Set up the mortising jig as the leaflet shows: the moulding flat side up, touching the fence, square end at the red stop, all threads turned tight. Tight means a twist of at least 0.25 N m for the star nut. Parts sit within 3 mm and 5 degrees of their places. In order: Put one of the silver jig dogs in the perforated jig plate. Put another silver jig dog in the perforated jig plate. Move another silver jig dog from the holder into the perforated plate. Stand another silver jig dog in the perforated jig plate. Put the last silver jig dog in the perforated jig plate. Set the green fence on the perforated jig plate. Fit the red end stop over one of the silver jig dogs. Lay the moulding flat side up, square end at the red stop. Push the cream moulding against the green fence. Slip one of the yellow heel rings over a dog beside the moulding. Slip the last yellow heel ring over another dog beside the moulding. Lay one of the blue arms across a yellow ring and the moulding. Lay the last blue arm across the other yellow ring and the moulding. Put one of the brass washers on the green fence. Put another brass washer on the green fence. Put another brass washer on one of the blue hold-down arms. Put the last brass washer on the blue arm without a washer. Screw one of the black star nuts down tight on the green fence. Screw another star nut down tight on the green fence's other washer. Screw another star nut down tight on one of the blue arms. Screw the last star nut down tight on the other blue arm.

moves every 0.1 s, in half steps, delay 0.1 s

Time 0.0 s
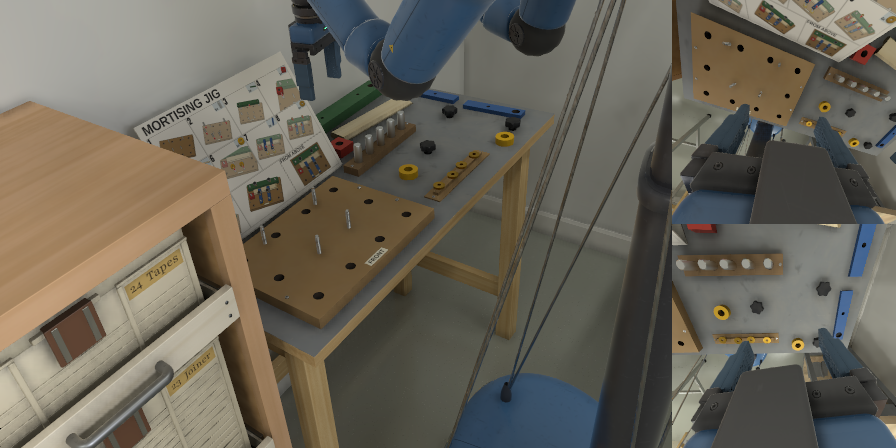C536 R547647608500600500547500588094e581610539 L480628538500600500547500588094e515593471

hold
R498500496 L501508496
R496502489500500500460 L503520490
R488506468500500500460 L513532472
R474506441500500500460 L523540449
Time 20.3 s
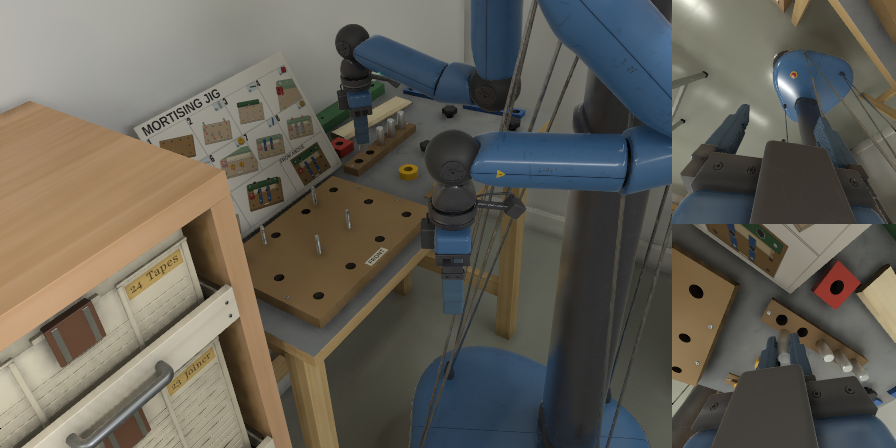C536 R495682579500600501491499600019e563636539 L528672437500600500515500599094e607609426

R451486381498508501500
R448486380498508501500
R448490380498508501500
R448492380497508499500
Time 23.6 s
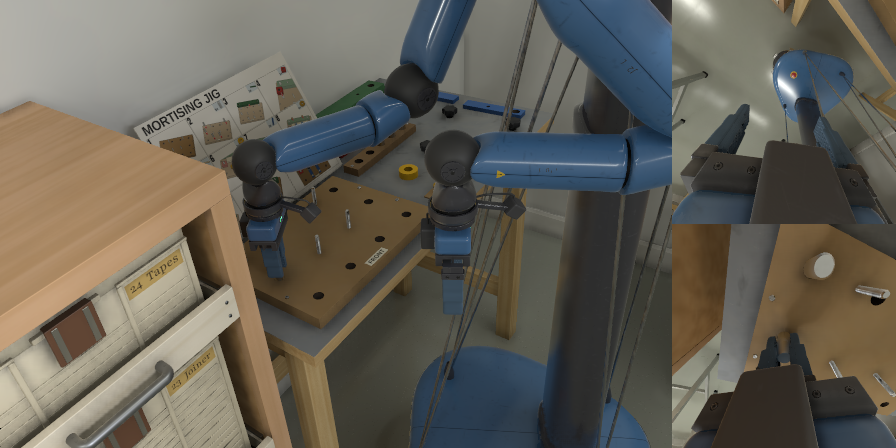C536 R453691479500600500514500599019e521626520 L528672437500600500515500599094e607609426

hold
R500502500
hold
hold
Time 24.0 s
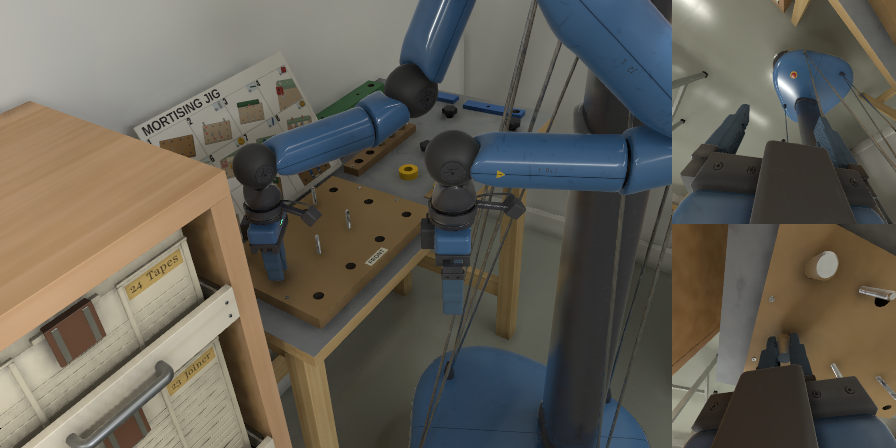C536 R453692479500600500514500599022e521626520 L528672437500600500515500599094e607609426

R500500500
hold
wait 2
R500484500
R500466500
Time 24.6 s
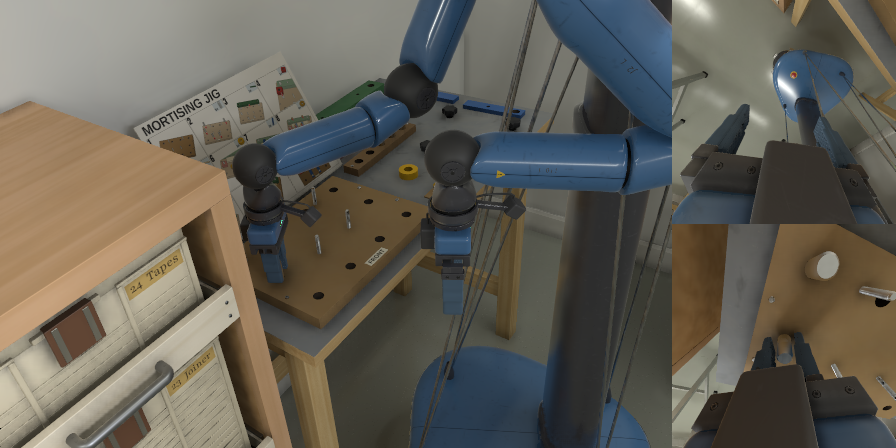C536 R453692479500600500514500599030e521626520 L528672437500600500515500599094e607609426

R500458500
R501458502500500500504
R504462507
R507468517500498500500
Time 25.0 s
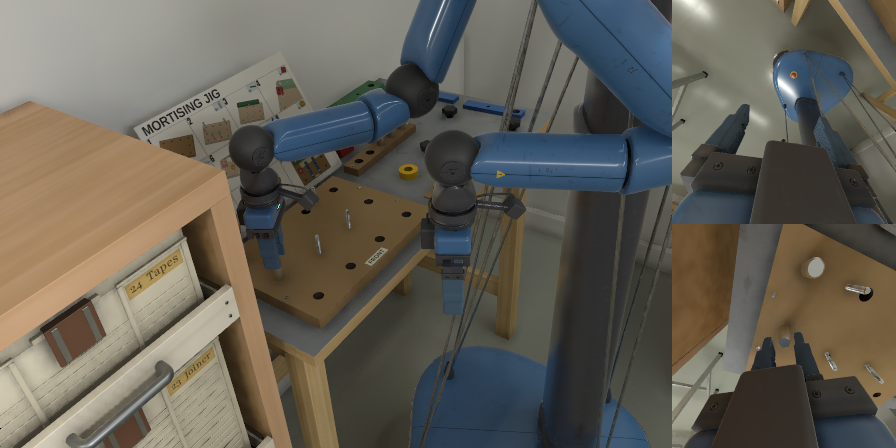C536 R453683479500600500514500599030e522626520 L528672437500600500515500599094e607609426

R518476540500496500500
R530484566500496500500
R540488590500494500500
R547492607502494499500
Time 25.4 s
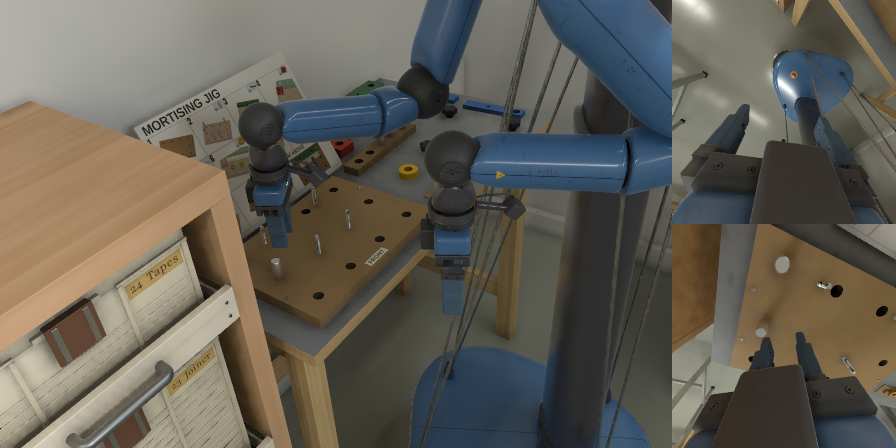C536 R458678490499600500511500599034e527629525 L528672437500600500515500599094e607609426

R552496615502494499500
R555498616500492500500
R554500614500492500500
R552502615502494499500
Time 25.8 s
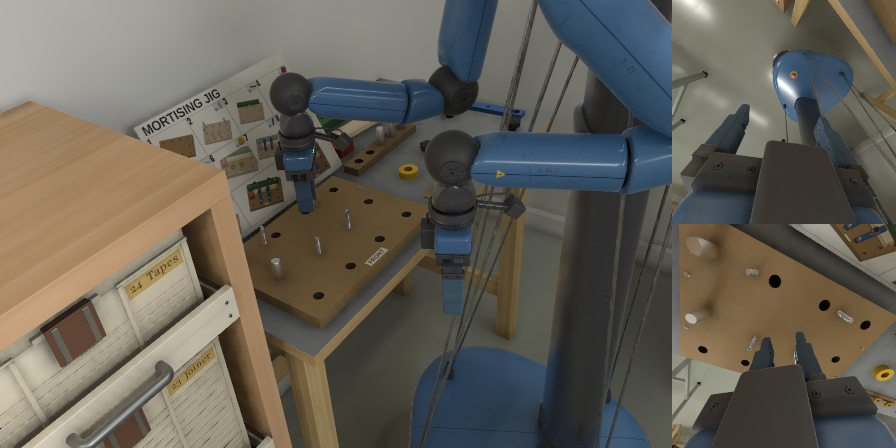C536 R469677515499600499505501600034e542635537 L528672437500600500515500599094e607609426

R552504615502494499500
R553504617502494499500
R553506617502494499500
R552506615502492499500
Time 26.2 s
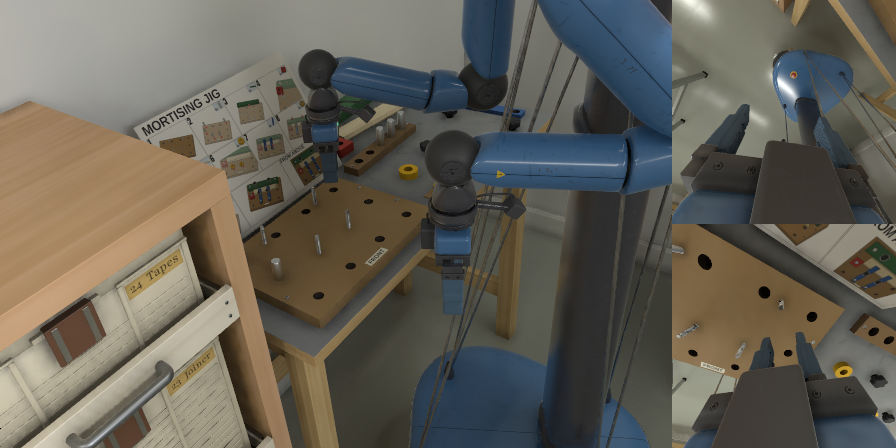C536 R481677540500600499501501600034e557637542 L528672437500600500515500599094e607609426

R550506616502492499500
R551506618502494499500
R553508617502494499500
R551508618503494501500
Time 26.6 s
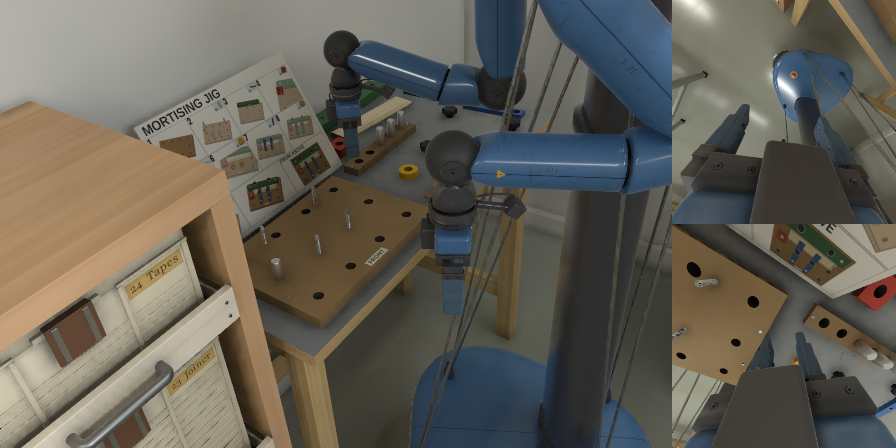C536 R492679565500600499495501600034e565636540 L528672437500600500515500599094e607609426

R551506618504494500500
R551506614503492498500
R543506600502494499500
R535506581502494499500
